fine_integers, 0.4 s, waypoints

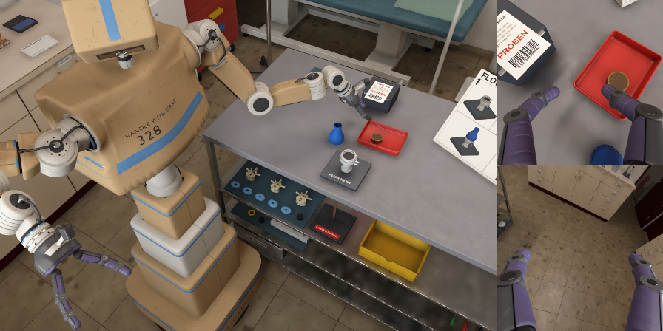R 356 -463 1251, 87 -2 -50, 17 -92 34, 126, tips 0 -74 146, 0 74 147. L 446 662 890, 46 41 -79, 67 -74 0, 55, tips 0 36 146, 0 -35 147. Base. Camera 837 -569 2042, -41 51 -76, 82 57 -6
35550,-46271,125106,25015,4801,14387,12610,0,-7438,14612,0,7365,14673,44580,66195,88972,-25849,-9971,-8910,5469,0,3619,14610,0,-3510,14667,0,0,0

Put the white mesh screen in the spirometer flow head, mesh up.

35572,-46242,125107,25007,4803,14395,12610,0,-7436,14613,0,7360,14675,30770,73975,89788,-23945,-13342,-7672,5525,0,3642,14613,0,-3622,14670,1,-1,1
